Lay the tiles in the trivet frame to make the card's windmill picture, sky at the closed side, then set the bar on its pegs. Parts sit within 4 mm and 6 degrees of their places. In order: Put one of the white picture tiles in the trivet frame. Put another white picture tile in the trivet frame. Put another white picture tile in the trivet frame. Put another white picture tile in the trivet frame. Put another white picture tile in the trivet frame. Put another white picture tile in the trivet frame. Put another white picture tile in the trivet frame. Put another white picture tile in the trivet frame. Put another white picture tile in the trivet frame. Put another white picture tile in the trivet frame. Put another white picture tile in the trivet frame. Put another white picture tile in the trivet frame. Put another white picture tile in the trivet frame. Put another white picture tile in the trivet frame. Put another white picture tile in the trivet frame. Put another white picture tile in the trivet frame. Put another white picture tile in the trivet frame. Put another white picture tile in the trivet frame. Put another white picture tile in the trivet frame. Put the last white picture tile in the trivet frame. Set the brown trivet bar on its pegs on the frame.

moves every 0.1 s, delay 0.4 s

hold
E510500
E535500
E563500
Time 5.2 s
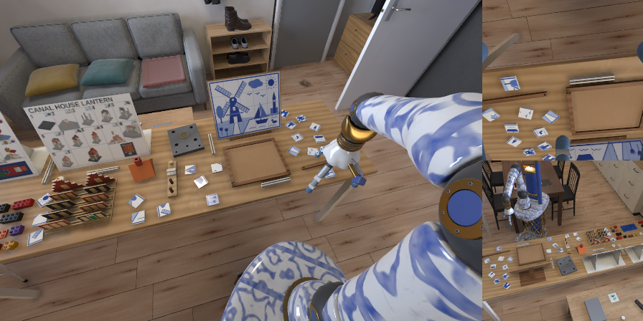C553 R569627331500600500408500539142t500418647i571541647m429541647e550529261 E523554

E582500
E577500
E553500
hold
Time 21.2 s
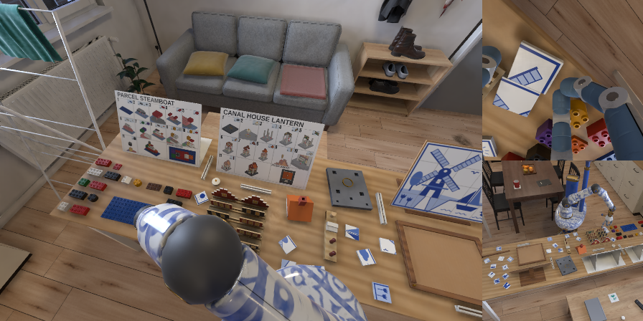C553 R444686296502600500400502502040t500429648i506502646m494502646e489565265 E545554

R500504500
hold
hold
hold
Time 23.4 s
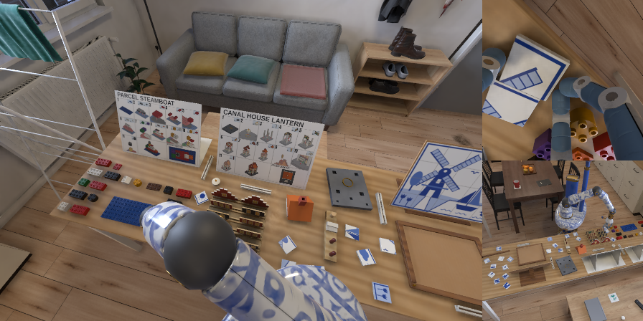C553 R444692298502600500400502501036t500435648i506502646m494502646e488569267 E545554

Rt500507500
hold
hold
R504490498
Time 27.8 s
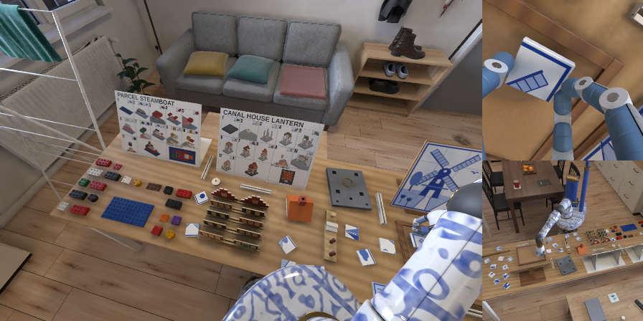C553 R666683302499600498526502597033t500441649i506504646m494504646e602574280 E545554

R502506505501500500500
R502508506
R502508505501500499500
R502507506
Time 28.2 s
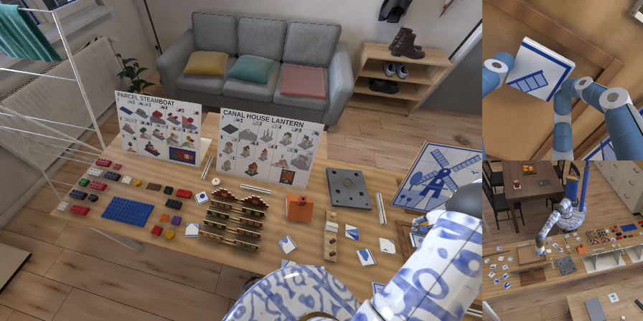C553 R666683303499600498526502597033t500441649i506504646m494504646e603575281 E545554

R501506506
R500505504
R499504503
R498503502
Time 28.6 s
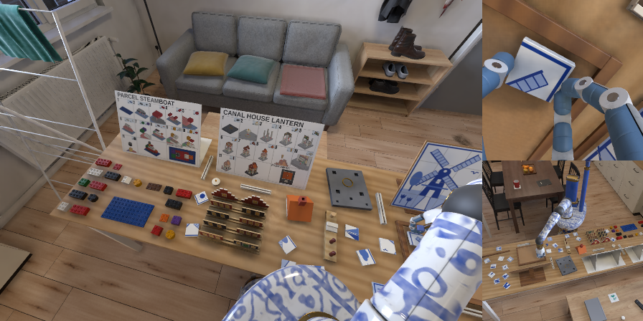C553 R667686305500600499526501597033t500441649i506504646m494504646e604578281 E545554

R497503501
R498503500
hold
R500502500
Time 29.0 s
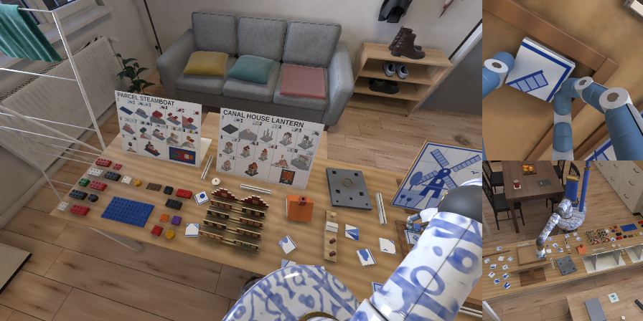C553 R667689306500600499526500597033t500441649i506504646m494504646e604580282 E545554

Rt500503501
R500502500501500500500
hold
Rt500494499m504498498
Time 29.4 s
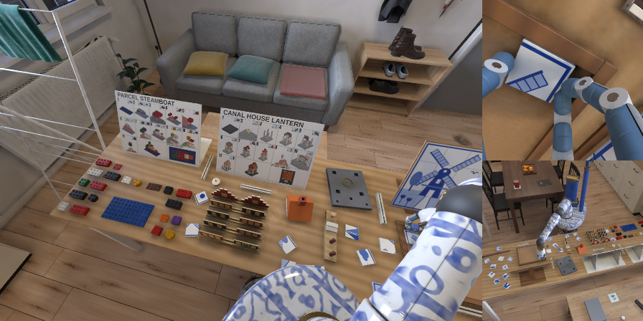C553 R667689307500600499526501597033t500441649i506504646m494504646e604580283 E545554

hold
Rt500494499
Rt500494499
Rt500494499
Rt500494499
Rt500494499
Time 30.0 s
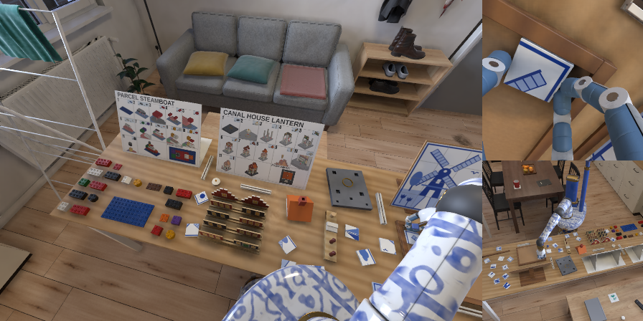C553 R667689307500600499526501597035t500437649i506503646m494503646e604580282 E545554

Rt500495499
hold
Rt500497500
Rt500500499
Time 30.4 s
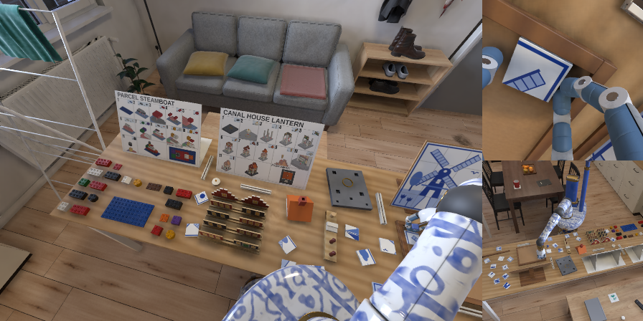C553 R667689307500600500526500597040t500430647i506502646m494503646e604580282 E545554

Rt500502500
hold
R499501499t500503501
R499498499504500499500
R499495499508500498500t500502500
R500492502510500498500
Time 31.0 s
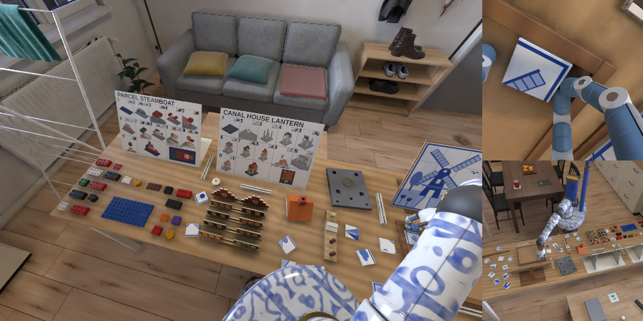C553 R667689307500600500526500597042t500426646i506502646m494503646e604580282 E545554

R501492505509500498500t500500499
R502495509506500499500t500500499
R503498513t500501500
R503500514t500500501
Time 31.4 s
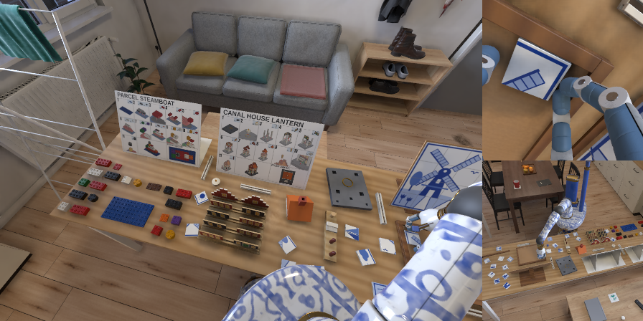C553 R666688307502600507526492596041t500428647i506502646m494502646e604577280 E545554

R502500513
R501500509
R501500506t500501500
hold
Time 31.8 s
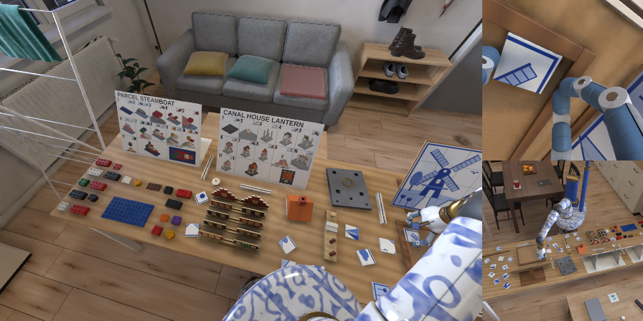C553 R667686312504599515526485595040t500429646i506502646m494502646e605575278 E545554

Rt500502500
Rt500503500
Rt500504501
Rt500506501
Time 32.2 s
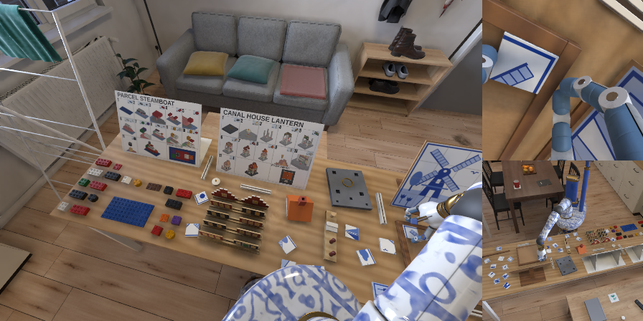C553 R668686315503599514526485595042t500426646i506502646m494502646e605577279 E545554

R500499498t500507502
R497497495500499499500
R489492494500497500500
R479486495500493500500t500501500
R465481495499487500500t500497499
R450479494499481500500
R440482493498477501500e470463491
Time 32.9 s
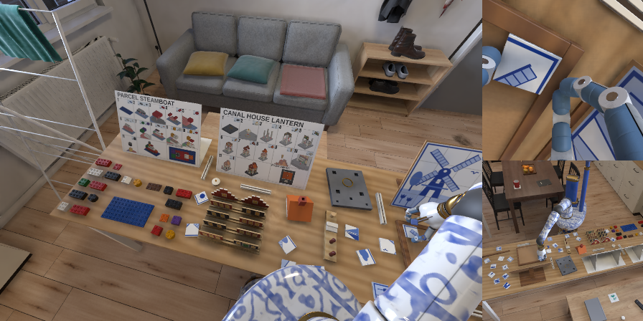C553 R667686314504599515525485596039t500431647i506502646m494502646e605575278 E545554

R436486492498473501500t500499500
R434489492498470500500
R433490492498469500500
R432491493497467500500
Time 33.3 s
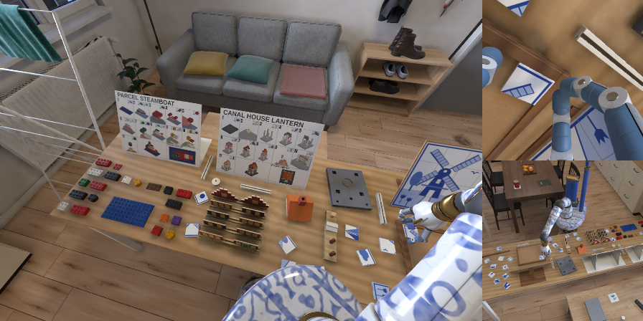C553 R653679312502599515508485599039t500430647i506502646m494502646e597563275 E545554

R432493494497466500500
R433493493497464500500
R433493493498463500500
R432493495498463500500
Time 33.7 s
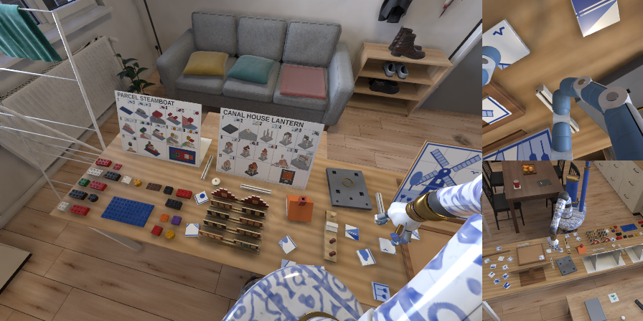C553 R622673308497599512461488591040t500429647i506502646m494502646e582546268 E545554

R432494496498462499500
R432494495498461499500
R432494496499461499500e471492494
R433495496499462499500e471494495
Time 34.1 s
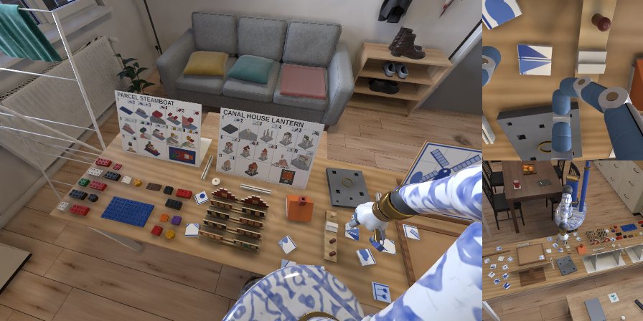C553 R597670306494600507424491565040t500429647i506502646m494502646e573540265 E545554

R432495497500462499500
R432496497500462499500
R432498496500462499500
R432500496500463499500
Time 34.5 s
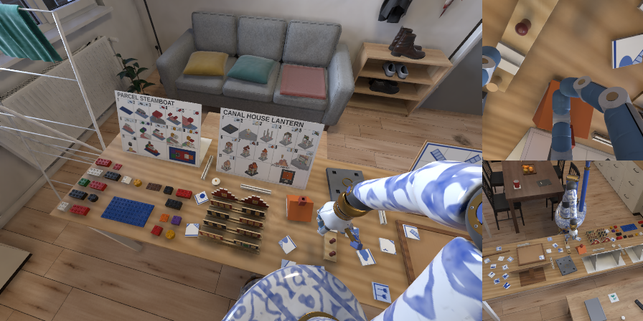C553 R564667304495600501400495507040t500429647i506502646m494502646e557535261 E545554

R432501496500465500500
R432502496501466500500
R432503496501466500500
R432505496501468500500
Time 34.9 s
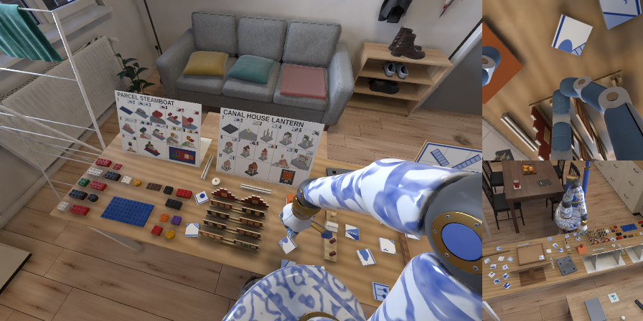C553 R535666302498600499412498452040t500429647i506502646m494502646e547535261 E545554

R433506496501470500500e468514514
R433508496501472500500
R433509497502474501500
R434513499502477501500
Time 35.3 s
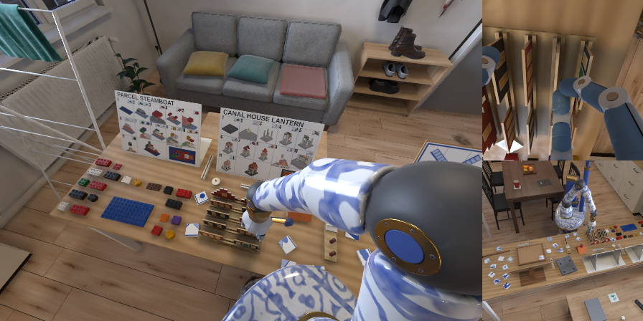C553 R506667301500600499447499415040t500429647i506502646m494502646e536539267 E545554

R437517502501480501500
R450525508500488501500
R466532514
R482530513501500501500
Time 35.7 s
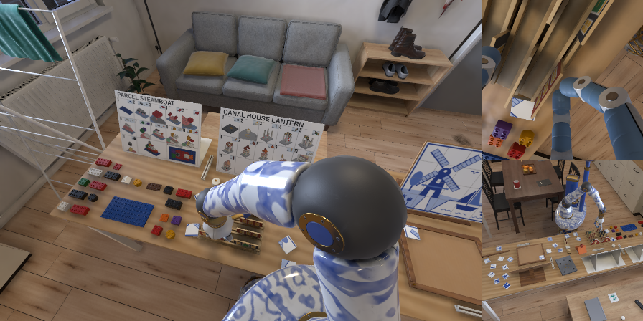C553 R478671299501600501486501401040t500429647i506502646m494502646e521547273 E545554

R492524509
R499513504
hold
R501500501
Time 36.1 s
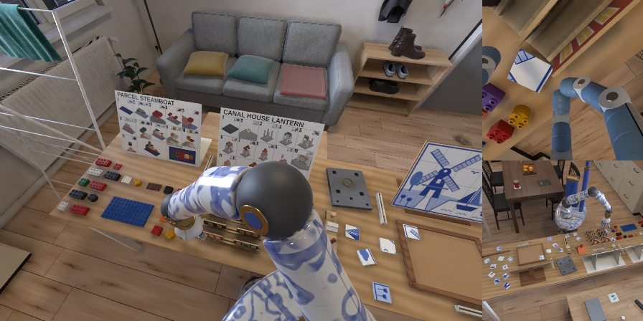C553 R459682303501600501501501400040t500429647i506502646m494502646e509561281 E545554

hold
hold
hold
R495502496
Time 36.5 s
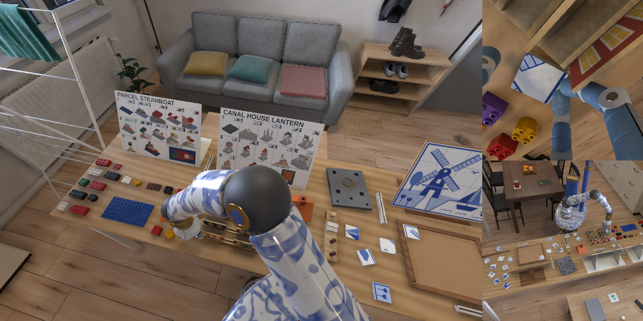C553 R458687304501600502501502400040t500429647i506502646m494502646e507563282 E545554

R490505492499501500500
R489506491
R492506493
R496507497e493504498
R499509499e494505499
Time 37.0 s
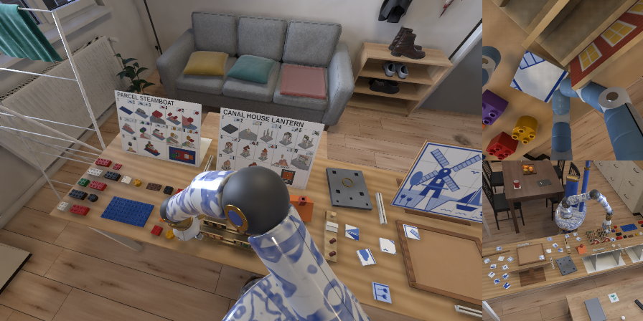C553 R456687303500600502500502400040t500429647i506502646m494502646e507563282 E545554

R500508499e496504500
R501505500
hold
hold
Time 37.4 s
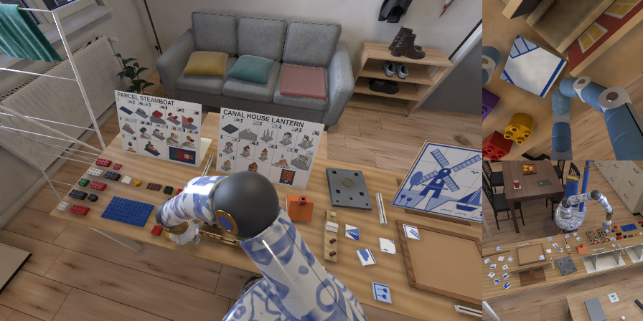C553 R453690301501600501500501400040t500429647i506502646m494502646e503566282 E545554

Rm502500499
hold
R500500501
hold
R500500500
hold
Rt500507501
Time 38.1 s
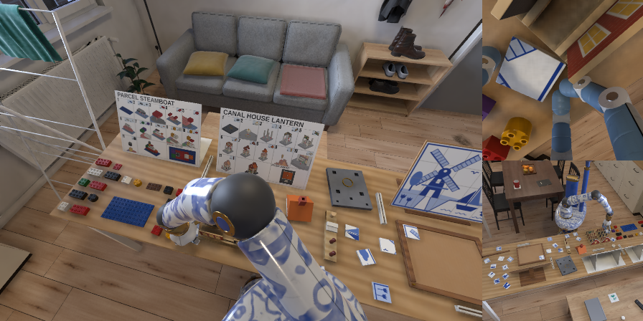C553 R453692301500600501500501400040t500429647i506502646m493502646e502567282 E545554

hold
Rt500507501
Rt500507501
Rt500507501
Rt500507501
Rt500507500i496499498
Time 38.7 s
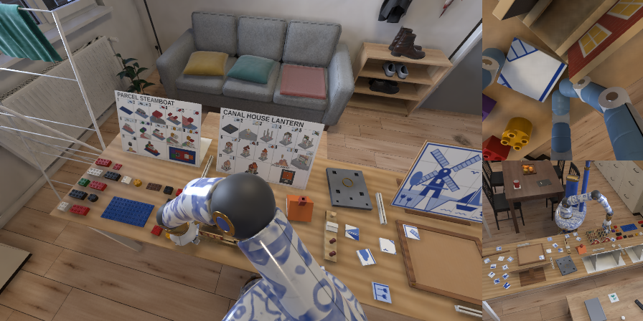C553 R453692301500600501500501400037t500434648i506502646m493502646e502567282 E545554

Rt500507500
hold
hold
R501490500
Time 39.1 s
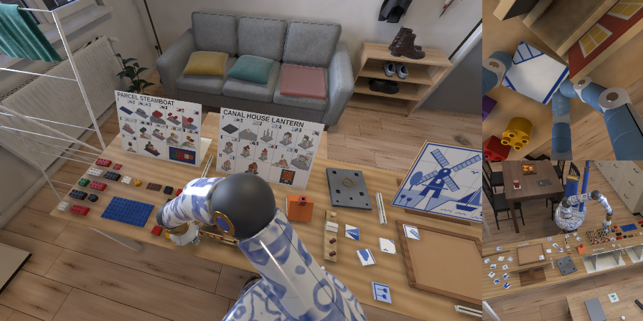C553 R453692301500600501500501400033t500440648i506503646m493502646e502567282 E545554

R503477499
R508461498
R516452498500501500500
R535458498500507500500
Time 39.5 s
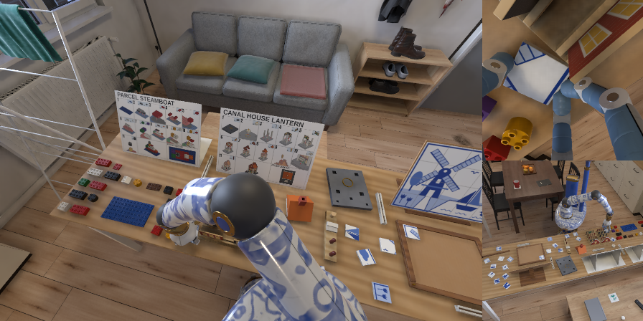C553 R453692301500600501500501400033t500441648i506504646m493503646e502567282 E545554

R552471499499514500500
R562484500499519500500
R565492500499522500500t500501500
R567497499499524499500
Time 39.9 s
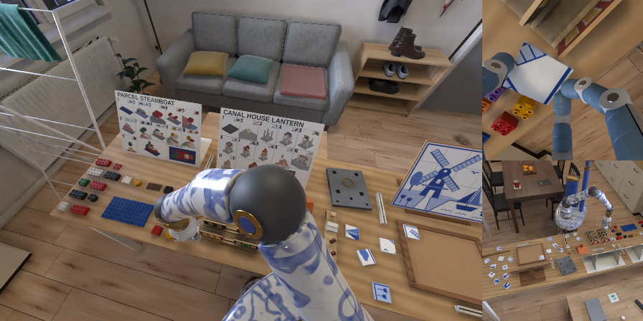C553 R458675300500600502498502400032t500443648i506503646m492503646e510557278 E545554

R567500500499526499500e525484485
R566502500500528499500
R566502500500529499500
R566502500499530499500
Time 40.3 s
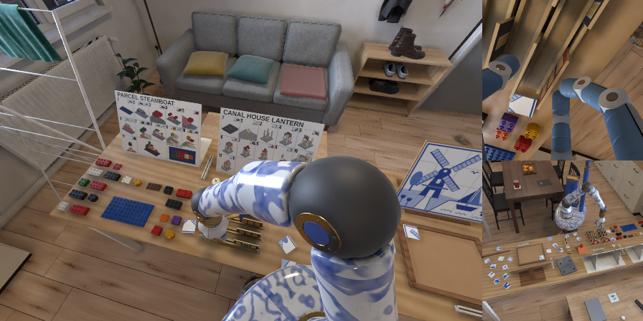C553 R488669300499600501465501406029t500446648i506502646m493502646e529542270 E545554

R566502500499531500500
R566502500500531499500
R566503500500532499500
R566503500500533499500
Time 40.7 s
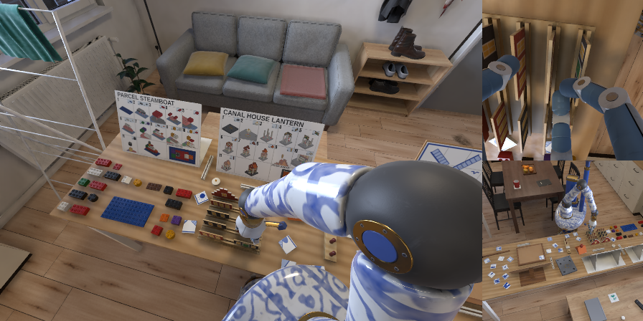C553 R513669300500600501434501425029t500446648i506502646m493502646e536538265 E545554

R566503500500534499500
R566503499500534499500
R566504499500534499500
R566504499499534499500
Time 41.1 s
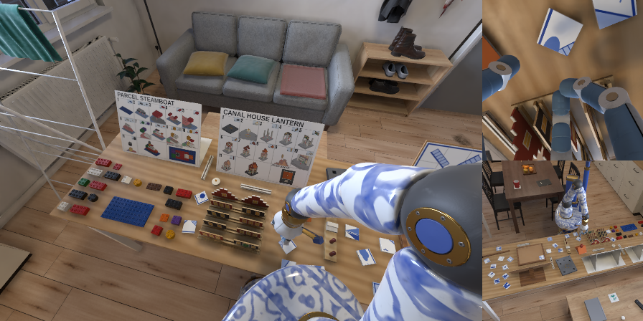C553 R544671299500600500405500469029t500446648i506502646m493502646e550535262 E545554

R566504500499534499500
R566504499500534499500e523509509
R566504499500534499500
R566503499500533499500
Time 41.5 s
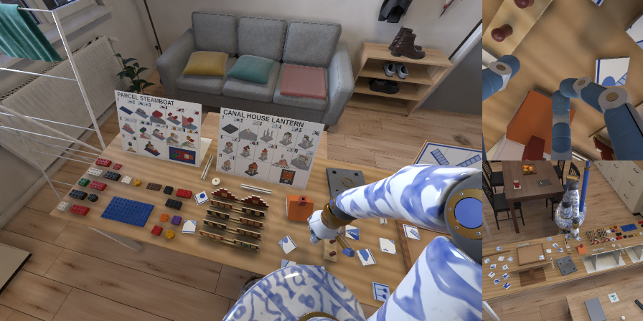C553 R572672299500600500402500519029t500446648i506502646m493502646e561537263 E545554

R566504499500533499500
R566504498500532499500
R565504498500531499500
R565503499500530499500
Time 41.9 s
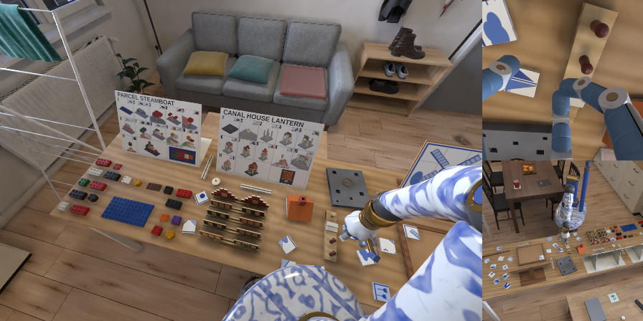C553 R596674298500600499420500559029t500446648i506502646m493502646e570540266 E545554

R565503499500529499500
R565504498500528499500e528527511
R565505498501526499500i496499498e528530511
R565506500501524499500e530534509
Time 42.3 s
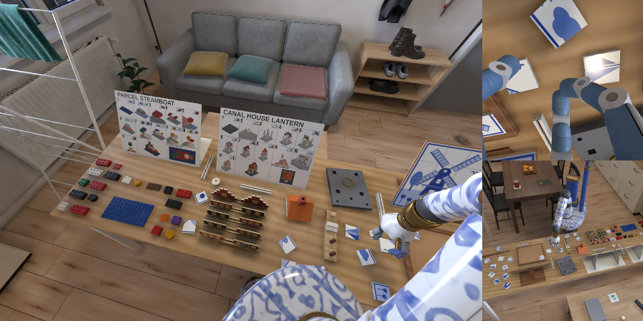C553 R624676297499600499456501590029t500446648i506502646m493502646e582547270 E545554

R563508501500522499500e532539506
R556510504500519499500
R546512507500515499500
R531514507501509499500
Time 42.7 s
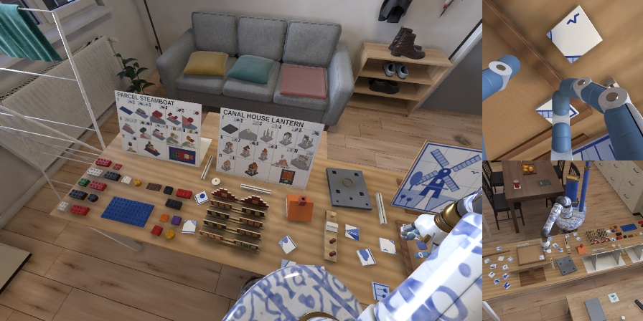C553 R656678296499600499499501600029t500446648i506502645m493502646e598563275 E545554

R517514507501505499500
R507508505
R502503502
hold
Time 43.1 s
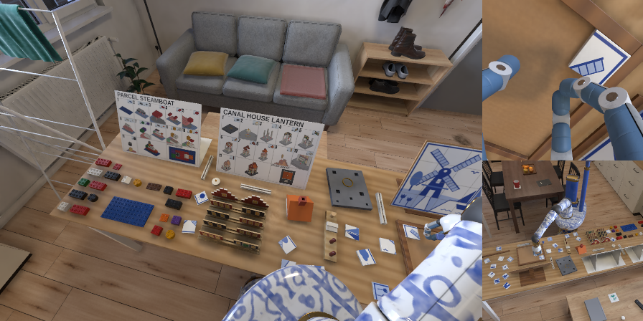C553 R674682298498600498521502598029t500446648i506502645m493502646e608576276 E545554

hold
Rt500498499m505499498
Rt500494500
Rt500494500
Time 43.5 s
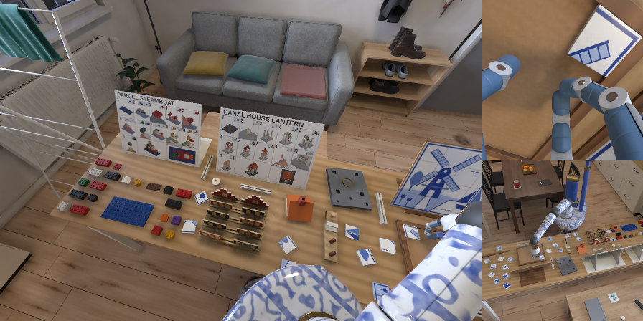C553 R678685299499600499523501597029t500446648i506502645m493502646e611583276 E545554

Rt500494500
Rt500494499
Rt500494499
Rt500494499
Rt500495499
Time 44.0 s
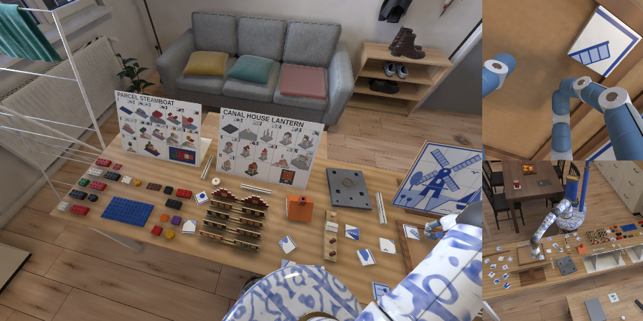C553 R677685299499600499523501597032t500441648i506502645m493502646e611582276 E545554

hold
Rt500497500
hold
Rt500498500
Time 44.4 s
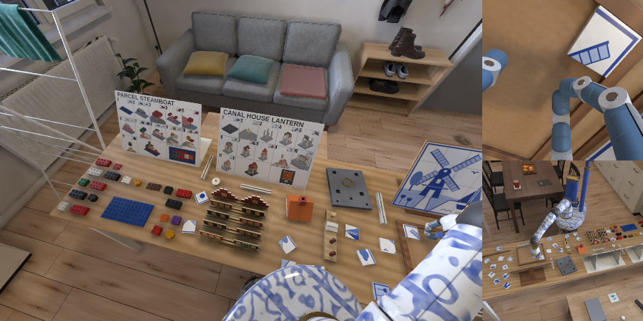C553 R677685299499600499523501597036t500434647i506502645m493502646e611582276 E545554

R498499500
R490494500500497499500
R480487501500494499500
R463483501500488500500
R449483501499483500500
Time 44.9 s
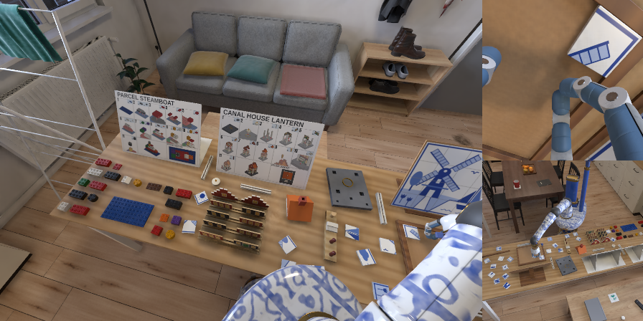C553 R677685299499600499523501597040t500429647i506502645m493502646e611582276 E545554

R439485501499479500500
R435489502499476501500
R433493501499473501500
R433494501499471501500
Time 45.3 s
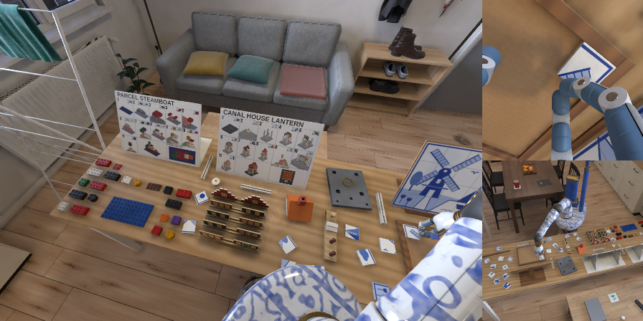C553 R666680299501600500511500599040t500429647i506502645m493502646e605573276 E545554

R432495501500470501500
R432496501500469501500e468477492
R432496501499468501500e468480493
R433496501499467501500
